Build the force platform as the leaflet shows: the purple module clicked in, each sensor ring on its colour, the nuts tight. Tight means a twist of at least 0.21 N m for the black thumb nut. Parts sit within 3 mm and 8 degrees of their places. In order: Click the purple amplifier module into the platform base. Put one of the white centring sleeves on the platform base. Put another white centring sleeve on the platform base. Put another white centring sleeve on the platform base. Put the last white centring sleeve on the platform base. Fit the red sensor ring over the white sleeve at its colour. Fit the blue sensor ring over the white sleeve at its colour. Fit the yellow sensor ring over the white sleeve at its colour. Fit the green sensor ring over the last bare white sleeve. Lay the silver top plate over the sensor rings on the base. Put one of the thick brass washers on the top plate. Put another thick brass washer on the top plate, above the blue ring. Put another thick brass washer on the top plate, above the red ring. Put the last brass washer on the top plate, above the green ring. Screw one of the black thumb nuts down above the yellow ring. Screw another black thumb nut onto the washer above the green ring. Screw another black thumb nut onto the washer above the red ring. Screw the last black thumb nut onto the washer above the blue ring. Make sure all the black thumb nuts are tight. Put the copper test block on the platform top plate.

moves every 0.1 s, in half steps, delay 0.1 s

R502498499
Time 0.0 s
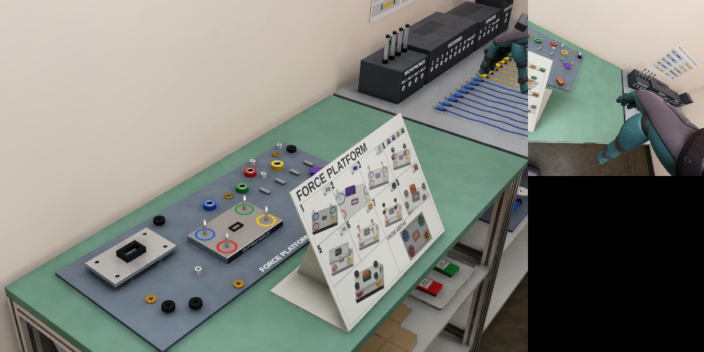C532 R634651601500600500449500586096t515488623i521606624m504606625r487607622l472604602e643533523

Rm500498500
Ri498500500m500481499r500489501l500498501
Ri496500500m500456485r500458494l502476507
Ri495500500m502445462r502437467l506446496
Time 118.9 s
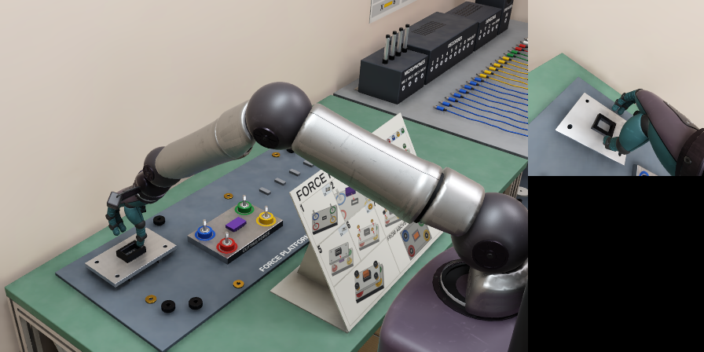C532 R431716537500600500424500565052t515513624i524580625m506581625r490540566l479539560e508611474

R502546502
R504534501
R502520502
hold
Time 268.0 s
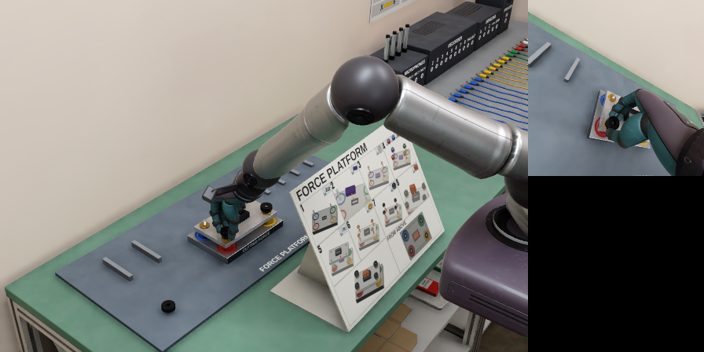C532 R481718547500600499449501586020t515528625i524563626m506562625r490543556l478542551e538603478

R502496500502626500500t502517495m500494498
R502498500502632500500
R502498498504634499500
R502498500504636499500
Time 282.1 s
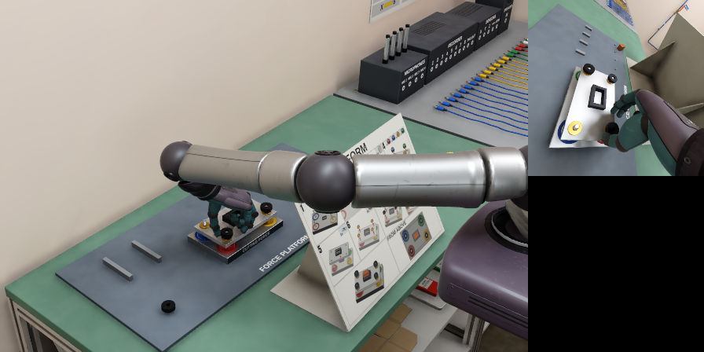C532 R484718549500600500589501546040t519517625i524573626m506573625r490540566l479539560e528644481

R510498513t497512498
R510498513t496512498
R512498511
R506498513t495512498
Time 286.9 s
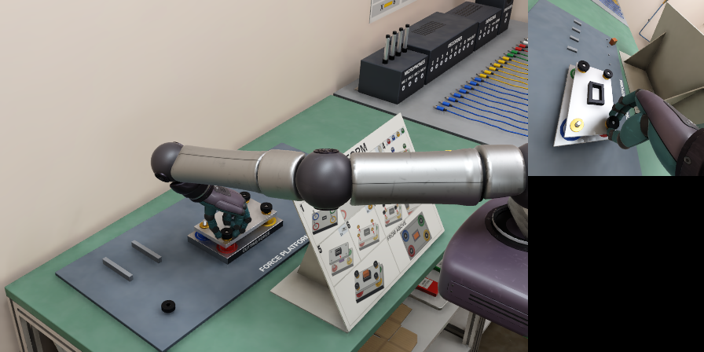C532 R481719546500600501594499533020t514529624i524564625m506564625r490542556l478542551e528646485

hold
hold
hold
Rt501507498i499496499m500497499
Rt500501500i500500501m500499500
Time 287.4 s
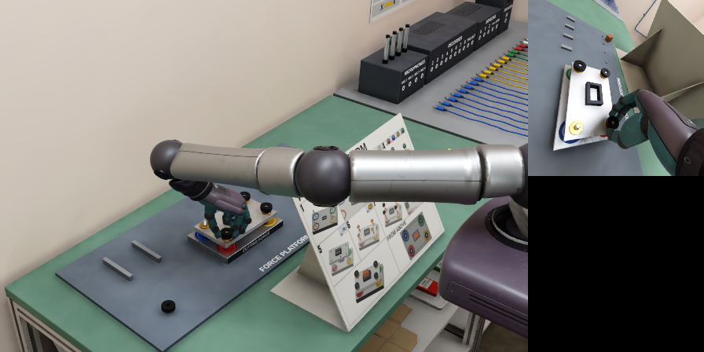C532 R481718546500600500595500530020t515528624i525564625m506563625r490543556l478542551e528646488

Rt500498500i500502500m500502500
Rt500496500i500504500m500504500
R502498502t500493500i500508499m500508500r500499502l500499501
Ri499507500r500497503l501497503
Rt500498500i499504500r500499505l500499504
Rr500499504l500499503
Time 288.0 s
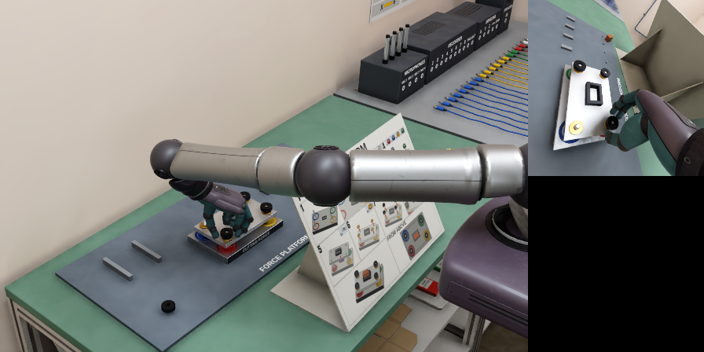C532 R481718546500600500595500530035t515521625i525571626m506570625r490542557l478541552e528646488

R502500500500478502500r500501505l501499506
R504500501500436502500r500499505
R504498499500396502500r500499504e513476359
R506496501502372500500r500500502
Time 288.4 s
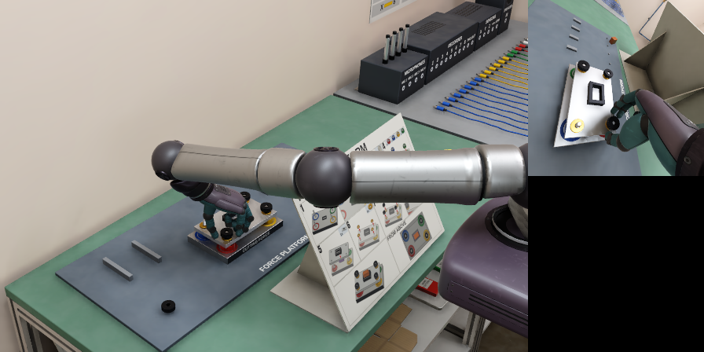C532 R481719547499600499592501540036t515521624i524572626m506572626r490541564l479539558e528645484

R506494501502360500500r500500501
R505494503504356499500
R505496503504354499500e535418416
R506496501504354499500
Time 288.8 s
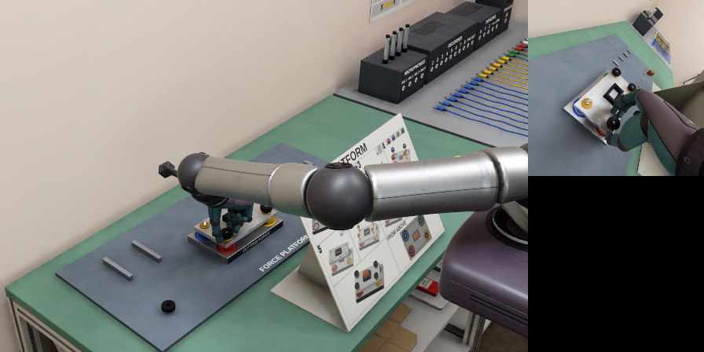C532 R481719547499600498543502590036t515521624i524572626m506572626r490540566l479539559e531638462

R506496501506378501500
R506494499506422501500
hold
R502496498502486502500
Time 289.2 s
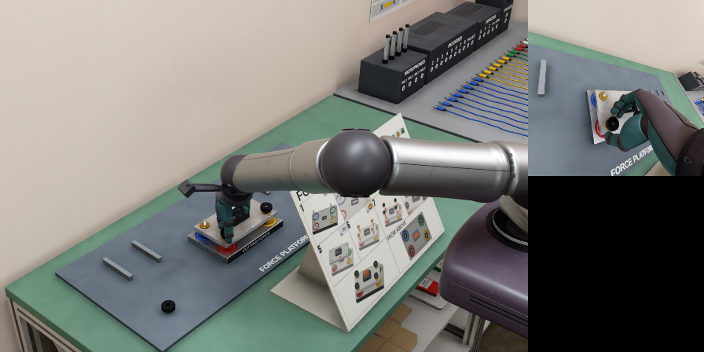C532 R482719547500600499477501597036t515521624i524572626m506572626r490540566l479539559e535621460

R502498500
hold
hold
hold
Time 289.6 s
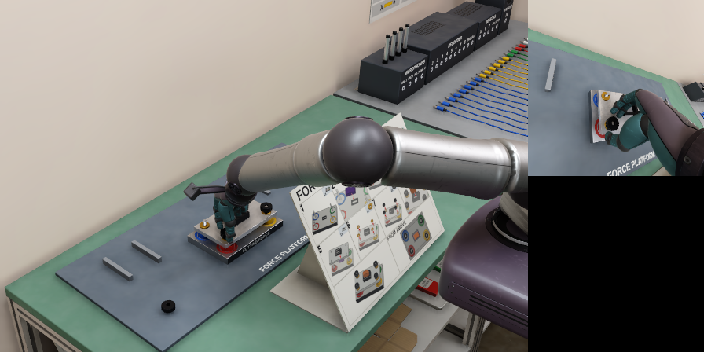C532 R481718547500600500471500596036t515521624i524572626m506572626r490540566l479539559e535619461

Rt500506500i500494500m500495500
hold
Ri500494500m500494500
Rt501500500i500494500m500494500
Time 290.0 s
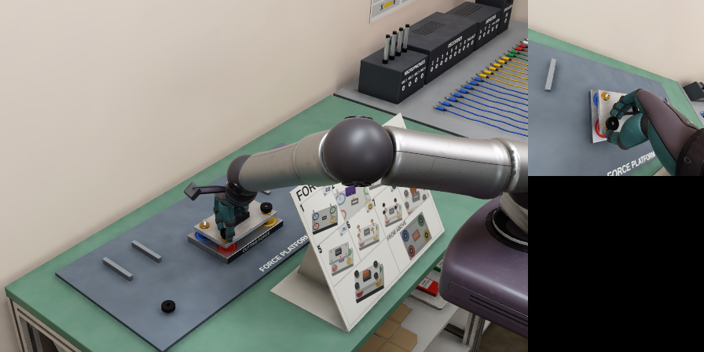C532 R481718547500600500471500596027t515525625i524567626m506567626r490540566l479539559e535618461

Rt500499500i500494500m500494500
Ri500494500m500494500
Rt500504499i500498499m500499499
Rt501510498i499496498m500498498r500500499l500501499
Rt501516496i499494497m500496497r500500497l500500497
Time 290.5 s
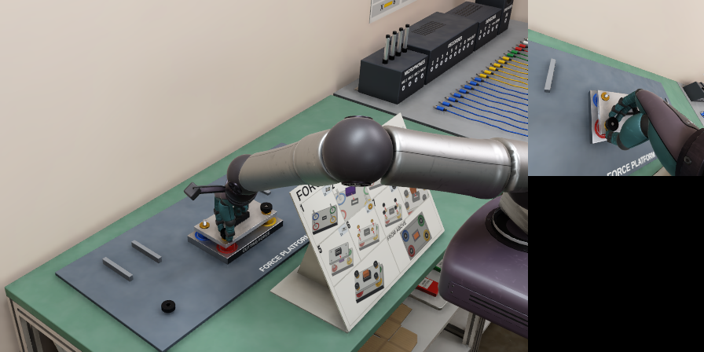C532 R481718547500600500471500596023t515525625i524562626m506562626r490540566l479539559e535618461

Rt501516496i499492498m500494497l501500497
Rm500493498r500500497l501500497
Rr500500497l501501497
R504498499500522500500
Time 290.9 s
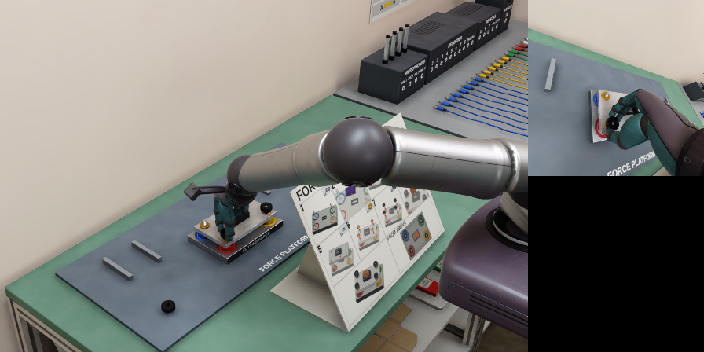C532 R481719547500600500471500596020t515527624i524562626m506562625r490540562l479539556e535619461

R504498499500564500500r500500497l500500498
R504498499500604500500i498492497l500500498
R504498499500628500500t502515496r500501497l500500498
R504498499502640498500
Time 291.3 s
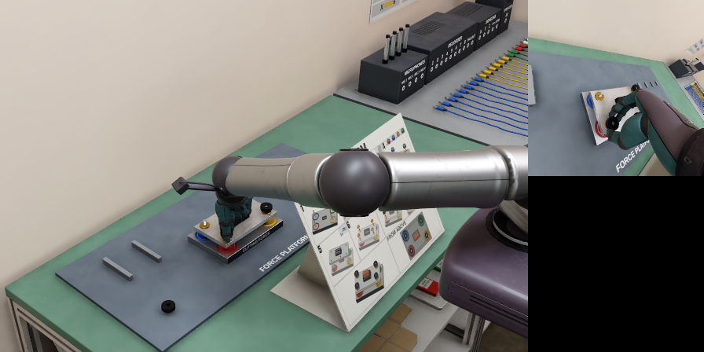C532 R481719547499600499505501600020t514527624i524562625m506562625r490540559l479540553e534628456

R504498497502642498500
R504498497500644498500t504515496r499501498l500501499
R504498497500644498500
R506496499500620498500
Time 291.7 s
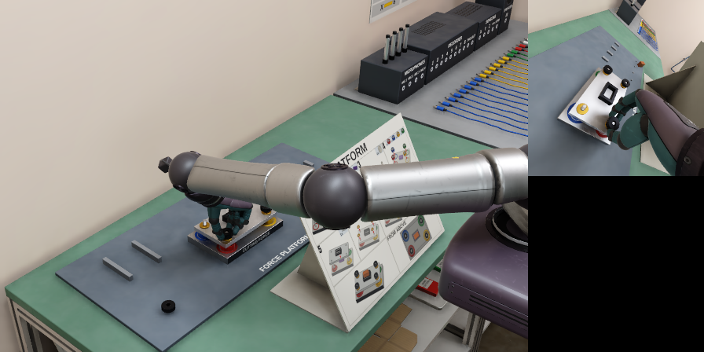C532 R481719547499600500574500568020t513527624i524562625m506563626r490542557l479540552e530642468

R506496499500578498500
Rt505514497m499493497r500501499l500501500
R504496499498516500500
hold
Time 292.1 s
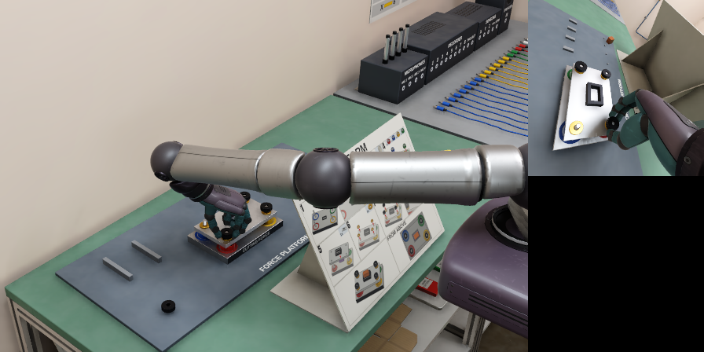C532 R482719546501600501595499531020t514527624i524562625m506562625r490542556l478541551e528646487

hold
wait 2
Rt502507499i499496499m500497499
Rt500499500i500499500m500499500
Rt500498500i500502500m500502500
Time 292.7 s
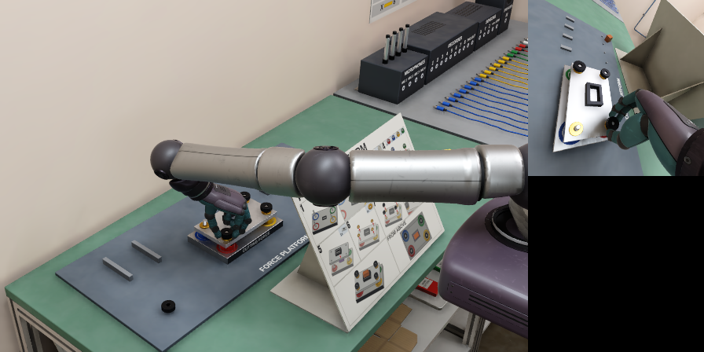C532 R482718546500600500596500529021t514526625i524562626m505562625r490543556l478542551e528646488

Rt500496500i500504500m500504500
Rt501494500i500509500m500510500r500499502l500499501
Rt501495500i499509500m500508500r500498506l500499503
Rt501499500i499505500r500499504
Rm501501500r500499503l501498506
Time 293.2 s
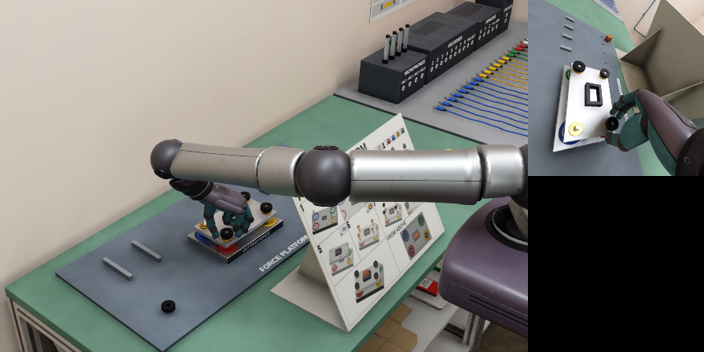C532 R482718546500600500596500529035t515520625i524570626m506570626r490541558l478541552e528646488

R504500501500476502500r500499505l501500503e499504464
R502500502500434502500l500500503
R502500500500394502500r500500504l500500502
R502496500500370500500
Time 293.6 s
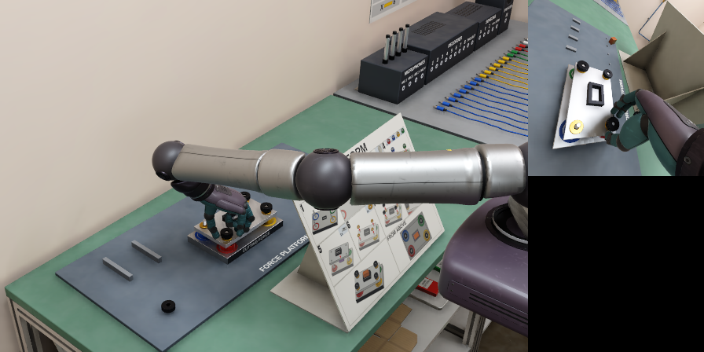C532 R482719547500600500592500540035t515521625i523572626m506572625r490540564l478540557e528646483

R504494501502360500500
R506494501504356499500l501500501
R506496501504356499500
R506496499504358499500
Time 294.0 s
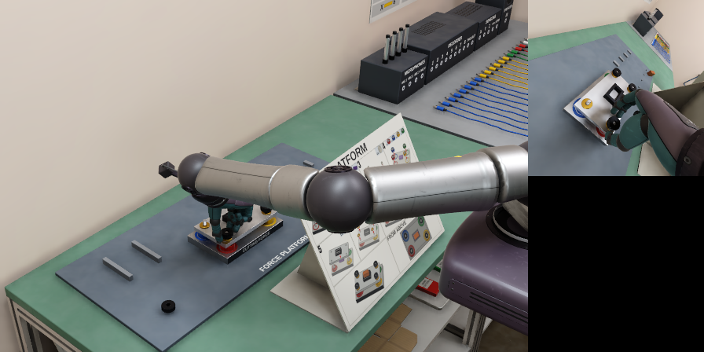C532 R481719547499600498543502590035t515521625i523572626m507571625r490540566l478539559e531639461

R506496499504380499500
R504496499504420501500
R504498499504458501500
hold
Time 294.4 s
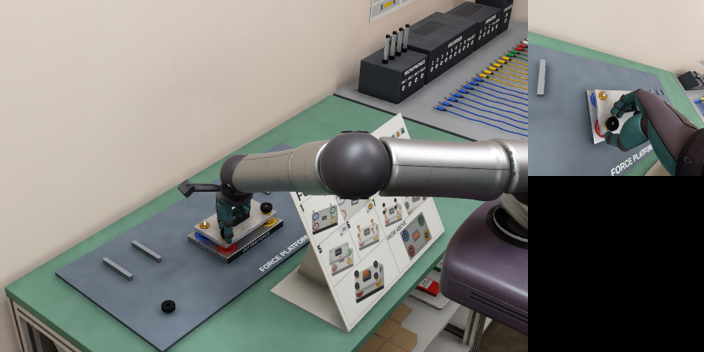C532 R482719547500600498482502598035t515521625i523572626m506571625r490540566l479540559e535621459

hold
hold
hold
Rt500506500i500495500m500495500
hold
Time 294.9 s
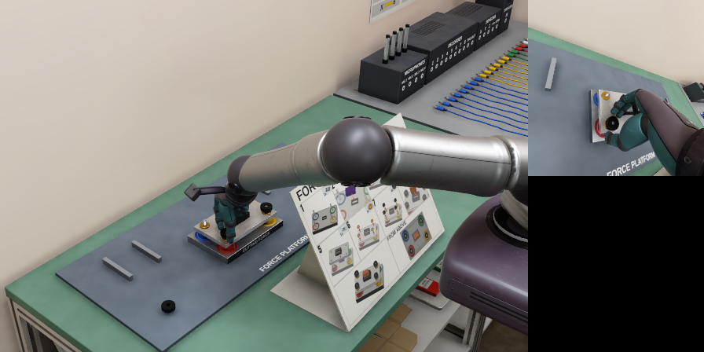C532 R482719547500600500470500595035t515521625i523572626m506571625r490540566l479540559e535618461

R502496498i500495500m500494500
Rt500501500i500494500m500494500
Ri500495500m500494500
Ri500494500m500494500
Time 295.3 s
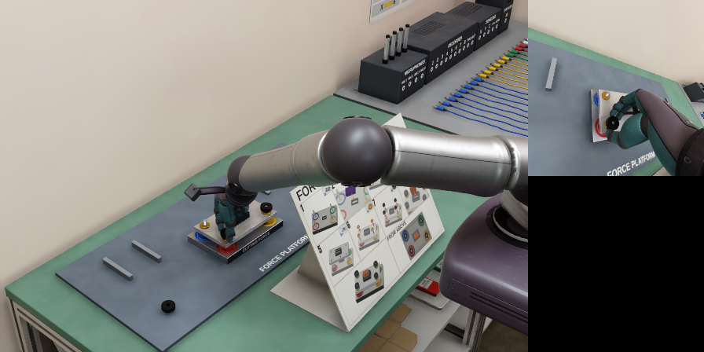C532 R481719547500600500470500596024t515526625i523566626m506565626r490540566l479540559e535618460

Rt501511497i499496498m500496497r500500499
Rt502523493i499491496m499491495r500500497l500500498
R504500499t503532488i498487495m499487493
Rt503529489i498486495r500500497l501500497
Ri498485495m499486494r500500497
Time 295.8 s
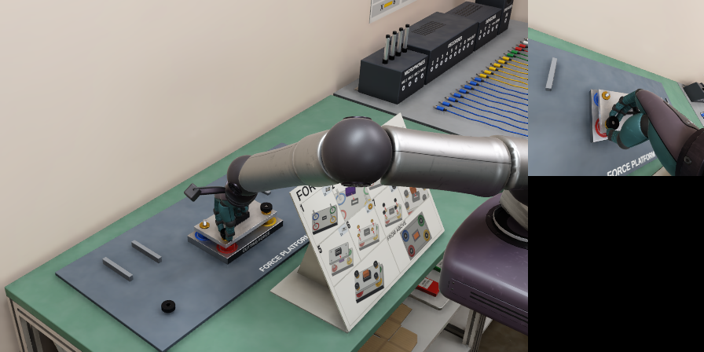C532 R481719547500600500470500596020t515528624i524564625m506563625r490540564l479540558e535618460

Rl501501498
Rr500500497l500500498
hold
Rt503528489r500501497l500500498
hold
R502498502500514500500r500501498l500501498
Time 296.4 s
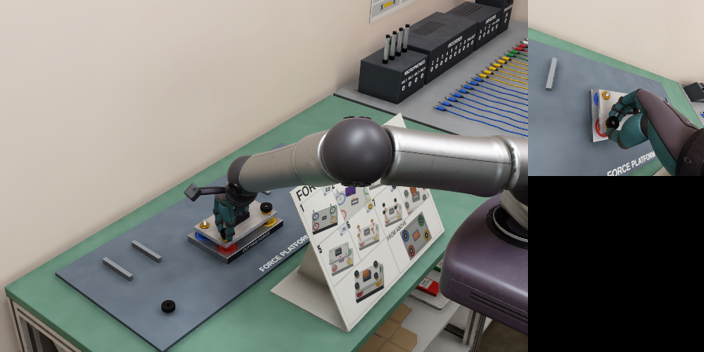C532 R482719547500600500470500596018t515529624i525563625m505562625r490540559l479540554e535618460

R504498501500540500500
R504498499500564500500r500501498l500501498
R504498499502572500500
R504498499502570500500
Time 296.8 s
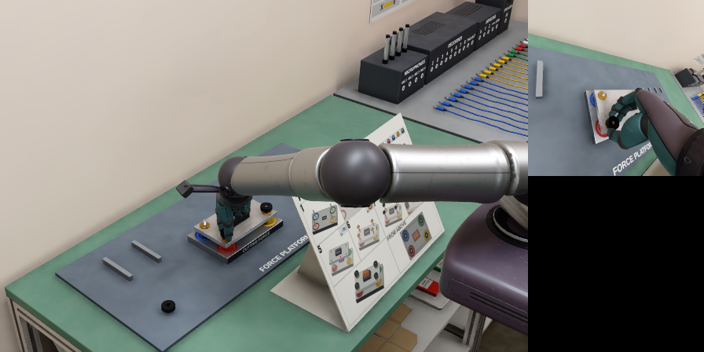C532 R481719547500600499491501600018t513529624i525562625m505562625r490541557l478541551e535625457

R504498499502564500500t507529489r499502499
R506498501500558500500
R506496501500556500500
R504498501500554500500
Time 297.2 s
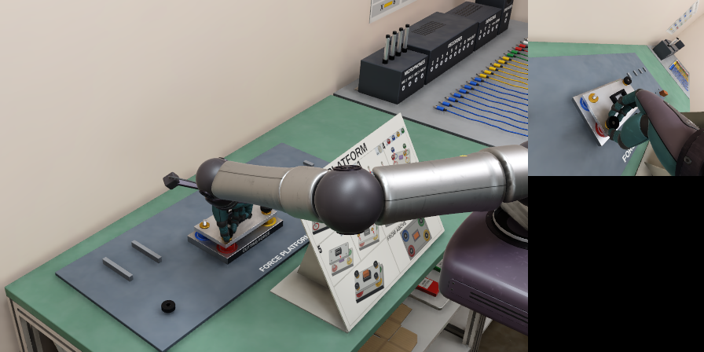C532 R481719546500600500525500597018t511530624i526562625m505562625r490543556l478541551e533636456

R504496501500554500500t510528489i495485494
R502498502500554500500
R502496502498556500500t513528489
R502498500498556500500e483524555
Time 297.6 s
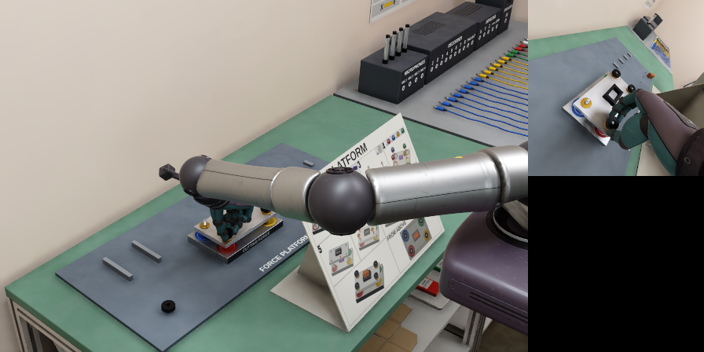C532 R482719546500600501552500585017t510529623i523563625m505561625r490543556l478541551e531640461

R504498499498556500500
R504498499500550500500
R502496502500540500500t514529489m500489495
R502496502500530500500
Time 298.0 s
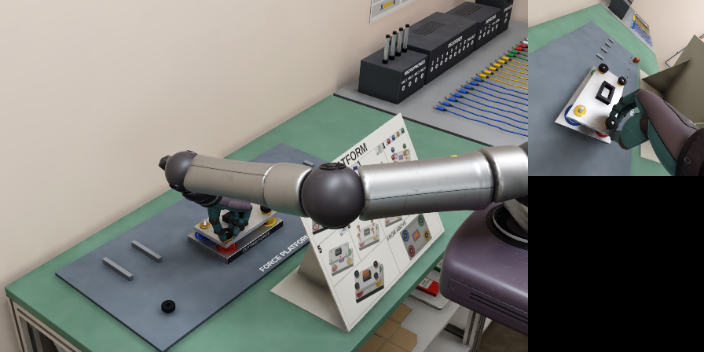C532 R482719546500600501574500567017t510529624i523563625m505560625r490543556l478541551e529643470

R502496502498522500500
R502498502498520500500t516529489
R502498502498520502500
R504498499500496500500
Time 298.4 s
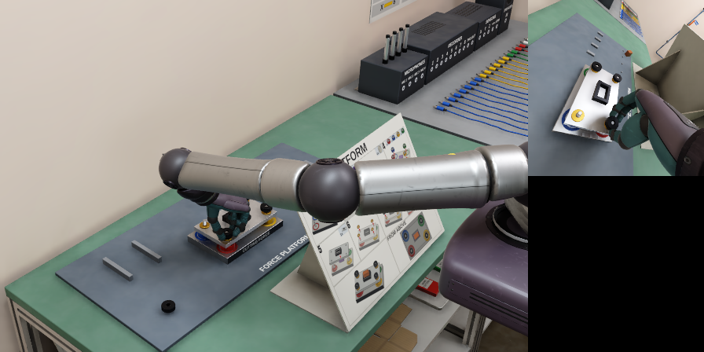C532 R482719546500600500582500557017t510529624i523563625m505560625r490543556l478541551e528644475

Rt517530488
R502498502
Ri498482494m501494497
hold
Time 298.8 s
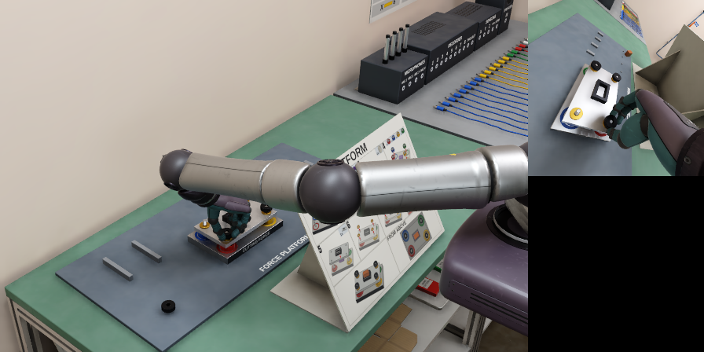C532 R482719545501600500581499559015t513530624i523564625m505556623r490543556l478541551e529644474

R502498502500500500500
Ri497481493m500496498
hold
hold
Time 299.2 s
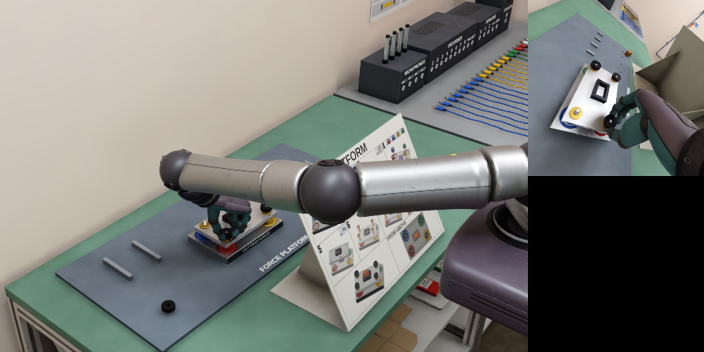C532 R482719545501600500581499559015t514530624i524564625m506556623r490543556l478541551e529644474

Rt508518494i498488496m500498499
R499498508t501503500i500498500m500499500
R499498510500498502500t500498500i500502500m500502500
Rt501497500i500504500m500504500
Rt502494500i500508500m500511501r500499501l500499501
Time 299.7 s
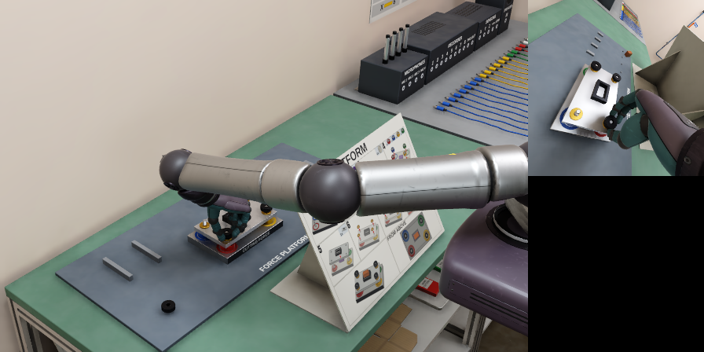C532 R482719546501600500581499559019t512527624i524566626m506558623r490543556l478541551e528644474

Rt503491500i500509500m500516501r500499502l501498503
R500498502t503492500i500505500m500515501r500498506l501498505
Rt501496500m500507501r500499504
Rt500500501m500501501r500499507
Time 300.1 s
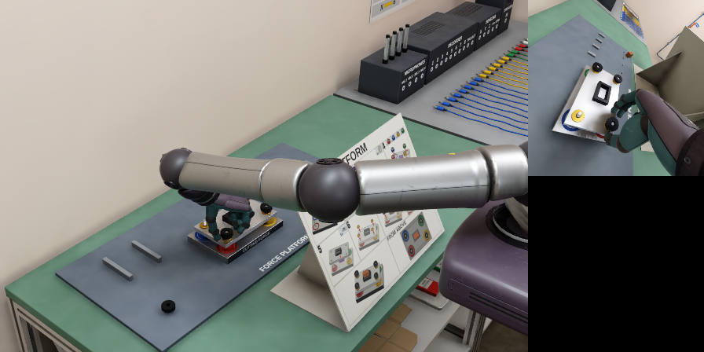C532 R482719547501600501580499559041t515518624i524574626m506575624r490541560l479539555e528644475

R502498500t500502500r500499505l500500502
hold
Rr500500502l500500502
R502490498
R499470492500496502500l501500502
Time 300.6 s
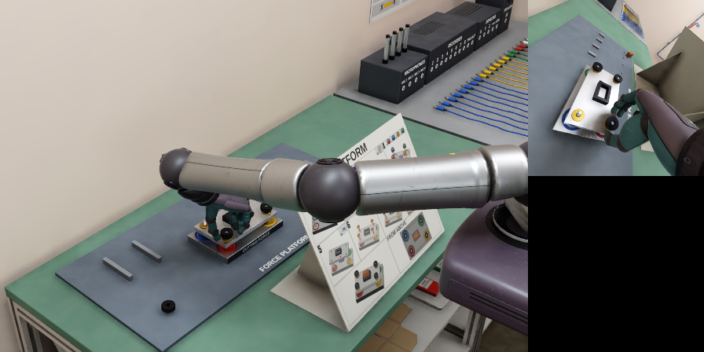C532 R482719546501600500580499560039t516520624i524574626m506574625r490540565l478539557e528644474

R489454475500490502500
R468450442500476502500
R449460410500464500500
R433476382500456500500e513498434
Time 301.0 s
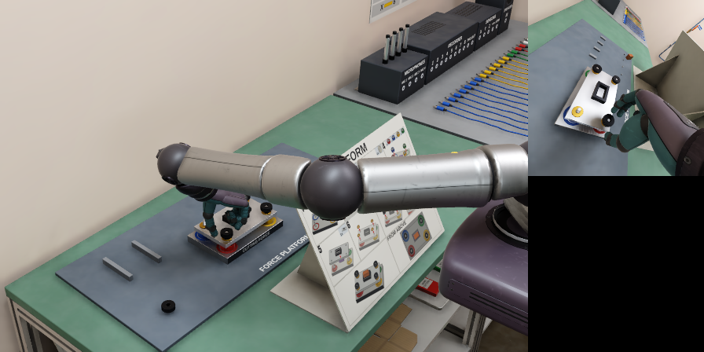C532 R480713543500600501577500564039t516520624i524574626m506574625r490540566l479539559e529640471

R423486369500452500500
R420494362500450500500
R420500362500450500500
R425512367500452500500
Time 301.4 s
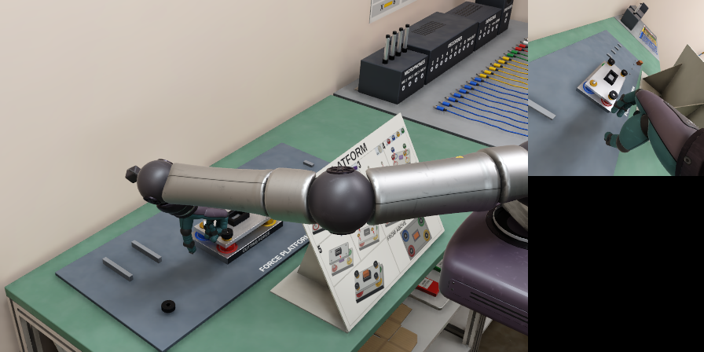C532 R468710524500600501559500581039t516520624i524574626m506574625r490540566l479539559e532640460

R433528384500456502500
R452544416498462502500
R472548447498472502500
R489536475
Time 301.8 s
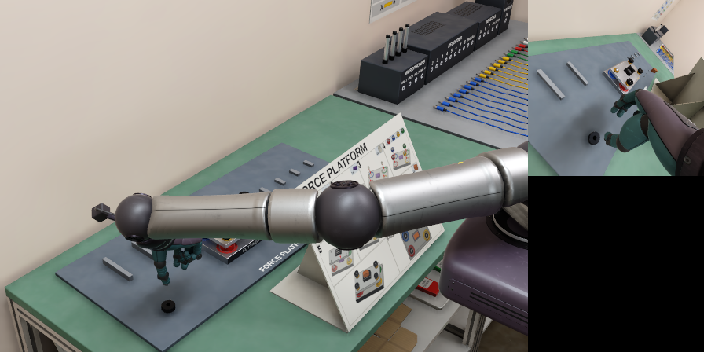C532 R457714505500600501537499593039t516520624i524574626m506574625r490540566l479539559e533643456

R496520488500492500500
hold
R502500500
hold
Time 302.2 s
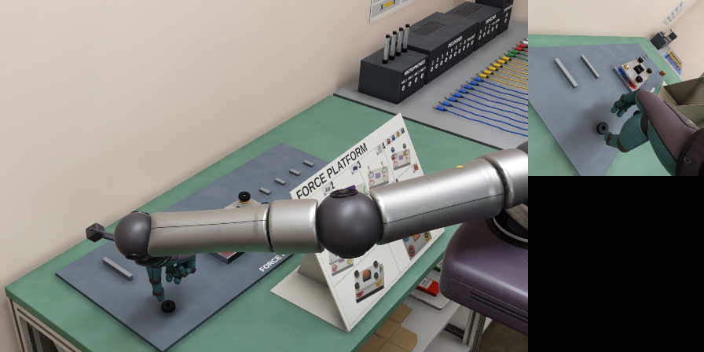C532 R455719502500600500531500595039t516520624i524574626m506574625r490540566l479539559e533646455

hold
hold
hold
R504496499
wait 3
R504516499
R504534499
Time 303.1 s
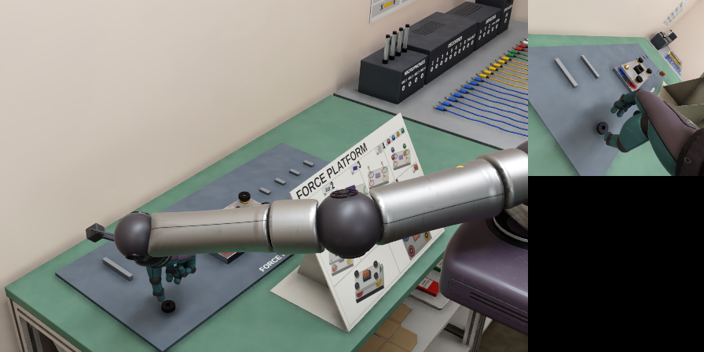C532 R455719502500600500531500595039t516520624i524574626m506574625r490540566l479539559e534646455

R504550499
R504554499e498542514
R504546499
R504536499
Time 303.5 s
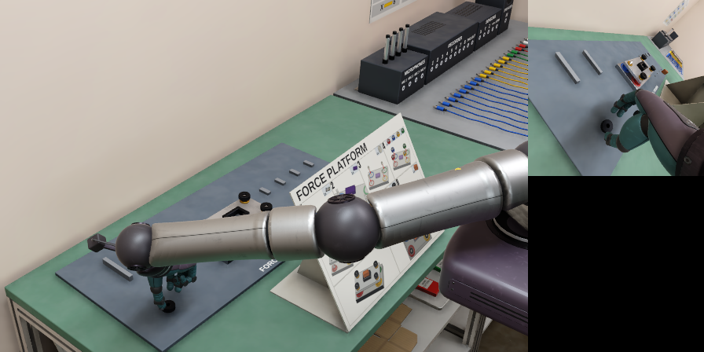C532 R455724501500600501531499595039t516520624i524574626m506574625r490540566l479539559e533649456

hold
hold
hold
hold
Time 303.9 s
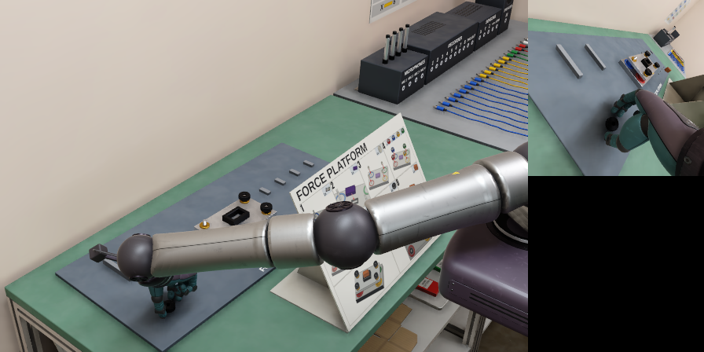C532 R455730501500600501531500595039t516520624i524574626m506574625r490540566l479539559e533653457

hold
Rt499504500i500494500m500495500
hold
Rt500504500i500494500m500495500
Rt500504500i500494500m500495500
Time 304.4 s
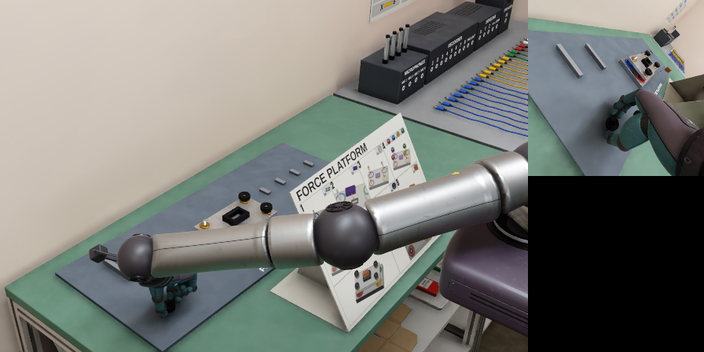C532 R455730501500600500531500595031t515523624i524569626m506570625r490540566l479539559e533653457

Ri500494500m500495500
Rt500504500i500494500m500495500
Rt500499500i500498500m500495500
Rm500495500
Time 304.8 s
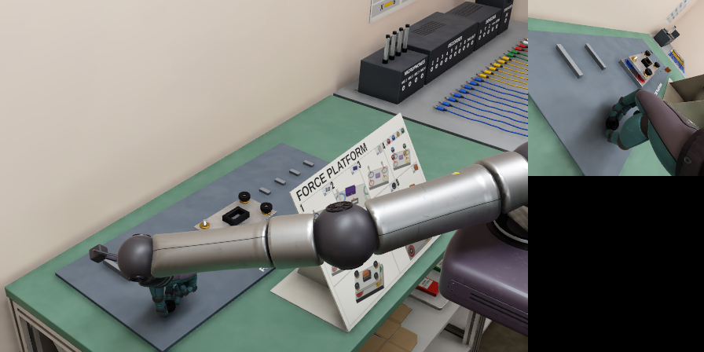C532 R455730501500600500531500595024t515525624i524564626m506564625r490540566l479539559e533653457

Rt500504499i500496499m500499499
Rt501511498i499494498m500498498r500500498l500500499
Rt501514497i499493498m500498498r500500497l500500497
Rt501512498m500497499l501500497
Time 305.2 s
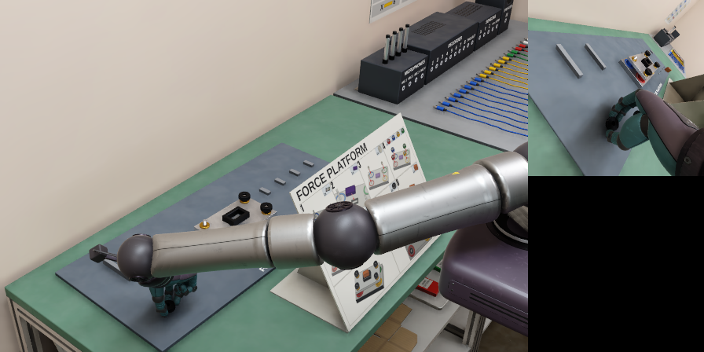C532 R455730501500600500531500595022t515525624i524562626m506563625r490540566l479539559e533653457

Rr500500497
Rt502510498m500496499r500500497l501501498
R502486502l500500498
R502462502r500500497l500500498
